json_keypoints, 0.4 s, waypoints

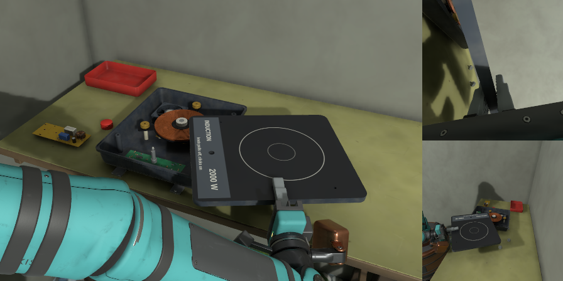R 681 -51 97, 68 72 14, -7 -12 99, 13. Base. Camera 175 -365 639, 57 56 -59, 71 -70 1
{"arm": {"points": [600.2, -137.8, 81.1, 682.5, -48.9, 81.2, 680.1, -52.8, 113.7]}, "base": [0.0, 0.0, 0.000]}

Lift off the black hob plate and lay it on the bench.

{"arm": {"points": [563.0, -164.5, 76.7, 669.1, -108.3, 85.9, 666.5, -110.4, 106.0]}, "base": [0.3, 0.0, 0.000]}
